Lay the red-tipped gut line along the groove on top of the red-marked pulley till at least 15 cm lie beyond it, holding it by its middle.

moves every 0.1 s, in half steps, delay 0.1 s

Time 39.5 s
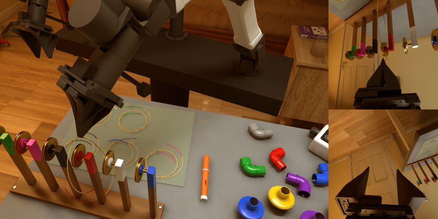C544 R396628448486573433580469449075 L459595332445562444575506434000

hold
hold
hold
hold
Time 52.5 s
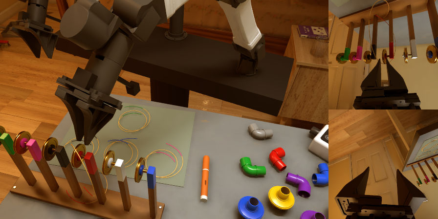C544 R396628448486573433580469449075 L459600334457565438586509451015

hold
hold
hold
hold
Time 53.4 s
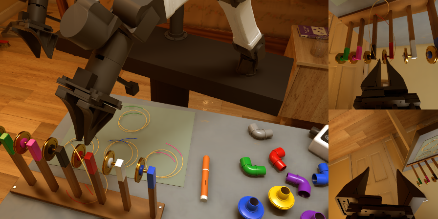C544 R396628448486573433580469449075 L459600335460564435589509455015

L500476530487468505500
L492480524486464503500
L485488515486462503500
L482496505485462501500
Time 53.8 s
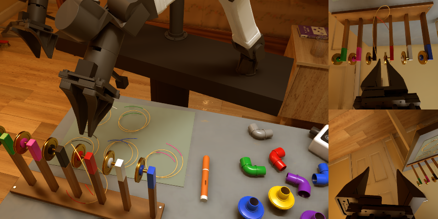C544 R396628448486573433580469449075 L459601340474561425596506472015

L477508499485462501500
L477522499487462500500
L480532501489464497500
L483528502491470496500
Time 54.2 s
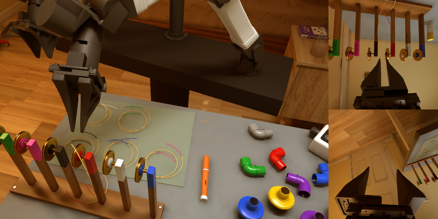C544 R396628448486573433580469449075 L454601339495551414600507499015

L488520502494476497500
L490512503495484498500
L492510502497488499500
hold
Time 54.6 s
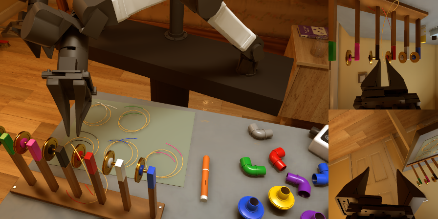C544 R396628448486573433580469449075 L453602339505548412599507510015

L496510502499496498500
hold
hold
L501522493503500496500
L505530484
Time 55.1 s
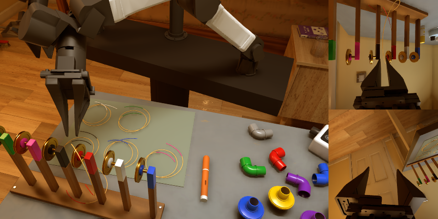C544 R396628448486573433580469449075 L452602339507548412599508512015

L502532481504502498500
L501530477
L507532478
L506532481
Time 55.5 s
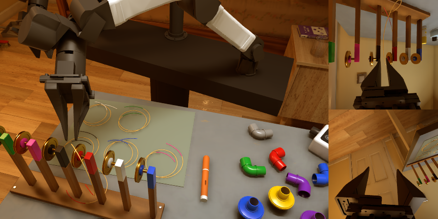C544 R396628448486573433580469449075 L453604336506548413599508512015

L502530487
hold
hold
L498520496502502499497
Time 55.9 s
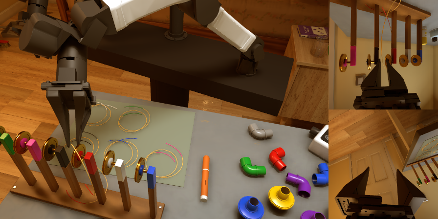C544 R396628448486573433580469449075 L454605334507548413599507512015

hold
L498520496504502498497
hold
L500512496502502499497
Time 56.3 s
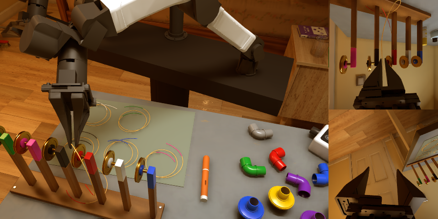C544 R396628448486573433580469449075 L453606334507548413599507512008

L500512496
L501514497502500499497
hold
hold
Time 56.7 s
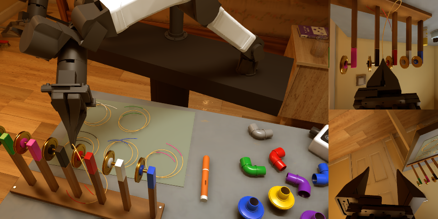C544 R396628448486573433580469449075 L453606334507548413599507511000

hold
hold
L501512497
hold
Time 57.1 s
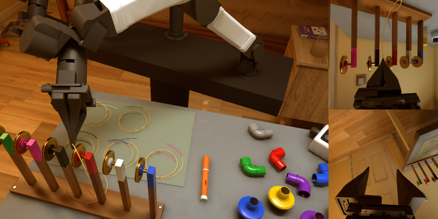C544 R396628448486573433580469449075 L453606334507548413599507511000

hold
hold
hold
hold
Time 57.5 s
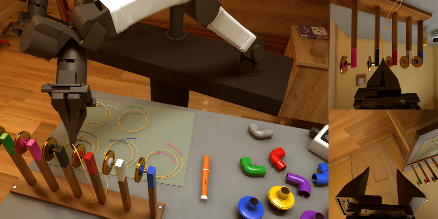C544 R396628448486573433580469449075 L453606334507548413599507511000

hold
hold
hold
L502496499502506499500
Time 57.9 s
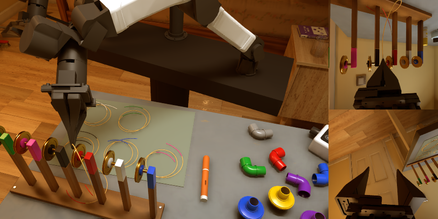C544 R396628448486573433580469449075 L453606334507548413599507511000

L504480498501512502500
L504468498500522504500
L505454497499530507500
L506440495497536511500
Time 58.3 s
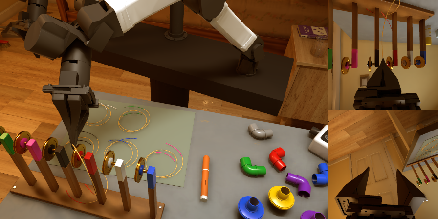C544 R396628448486573433580469449075 L453606334498550413600506502000

L508434494495538512500
L510440493497540511500
L512454494498542510500
L514466493497542508500
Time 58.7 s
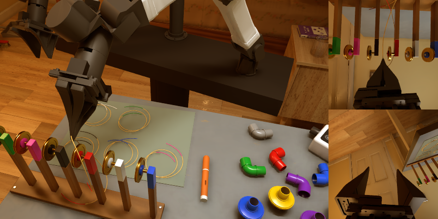C544 R396628448486573433580469449075 L455597333471548417596512473000

L515476494497540508500
L512478496498540510500
L511480499498540510500
L510478497498540510500
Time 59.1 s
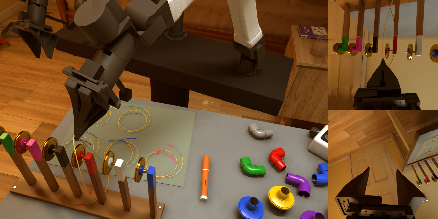C544 R396628448486573433580469449075 L457597332448547429584516449000

L508482498498538510500
L507496496501534506500
L505512497502528504500
L505514497502520504500
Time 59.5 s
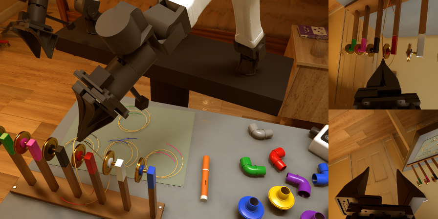C544 R396628448486573433580469449075 L458597332433547442572520433000

L504514498501514502500
hold
L502518499502504499500
hold
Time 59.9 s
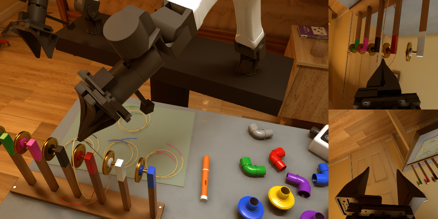C544 R396628448486573433580469449075 L458596332428545447566521428000

hold
hold
hold
hold
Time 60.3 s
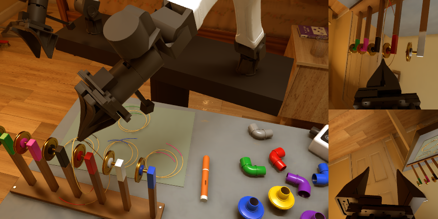C544 R396628448486573433580469449075 L458596332428545447566521428000

hold
hold
hold
hold
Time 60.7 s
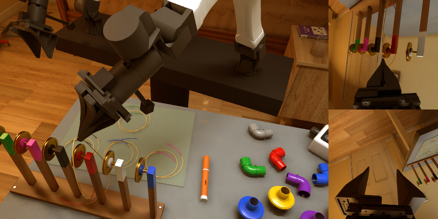C544 R396628448486573433580469449075 L458596332428545447566521428000

hold
hold
hold
hold
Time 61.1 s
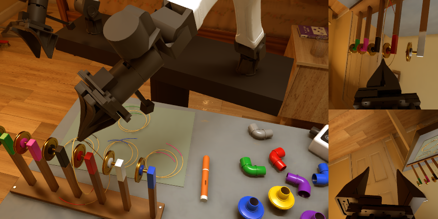C544 R396628448486573433580469449075 L458596332428545447566521428000

hold
hold
hold
hold
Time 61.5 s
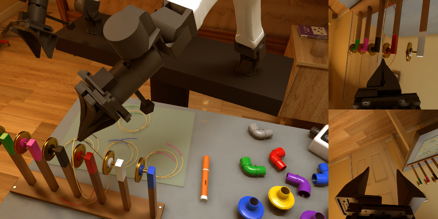C544 R396628448486573433580469449075 L458596332428545447566521428000

hold
hold
hold
hold
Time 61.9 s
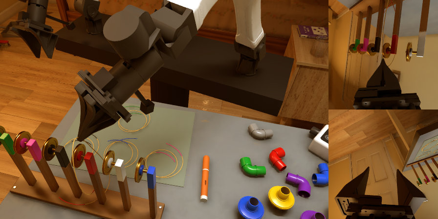C544 R396628448486573433580469449075 L458596332428545447566521428000

hold
hold
hold
hold
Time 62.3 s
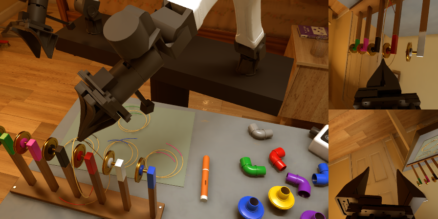C544 R396628448486573433580469449075 L458596332428545447566521428000

hold
hold
hold
hold
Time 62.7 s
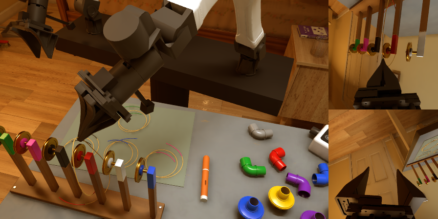C544 R396628448486573433580469449075 L458596332428545447566521428000

hold
hold
hold
hold
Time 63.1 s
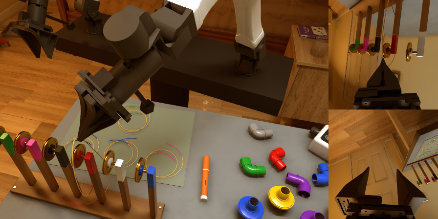C544 R396628448486573433580469449075 L458596332428545447566521428000

hold
hold
hold
hold
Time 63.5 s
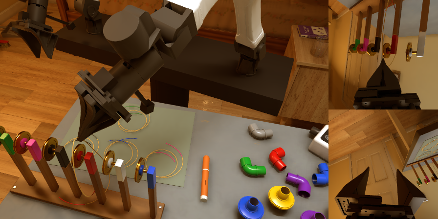C544 R396628448486573433580469449075 L458596332428545447566521428000

hold
hold
hold
hold
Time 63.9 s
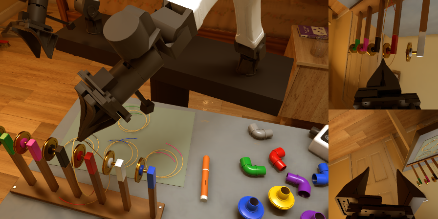C544 R396628448486573433580469449075 L458596332428545447566521428000

hold
hold
hold
hold
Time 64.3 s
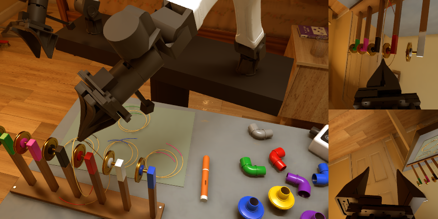C544 R396628448486573433580469449075 L458596332428545447566521428000

hold
hold
hold
hold
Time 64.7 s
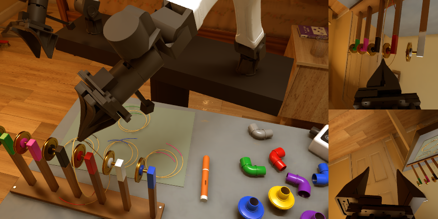C544 R396628448486573433580469449075 L458597332428545447566521428000

hold
hold
hold
hold
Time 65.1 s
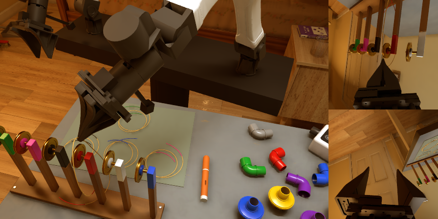C544 R396628448486573433580469449075 L458597332428545447566521428000

hold
hold
L502516499502508499500
L503512501502514499500
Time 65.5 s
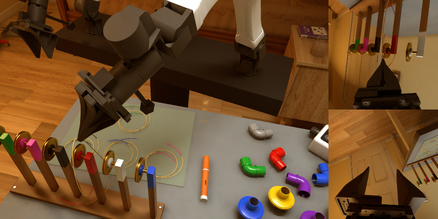C544 R396628448486573433580469449075 L458597332428545447566521428000

L504514503502520499500
L503518505504524498500
L501518506504524500500
L500516504503520501500
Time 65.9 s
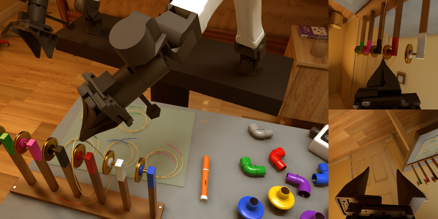C544 R396628448486573433580469449075 L459598333422546457556521420000

L502512504500514500500
L503512501502508499500
L503514501
L502514499
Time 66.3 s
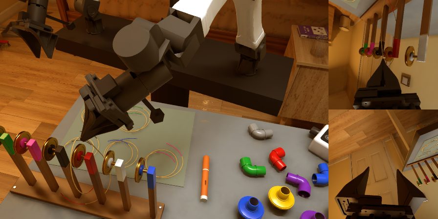C544 R396628448486573433580469449075 L459599334419545463550522416000

hold
hold
hold
hold
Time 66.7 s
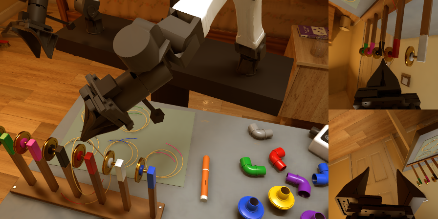C544 R396628448486573433580469449075 L459599334419545463550522416000

hold
hold
hold
hold
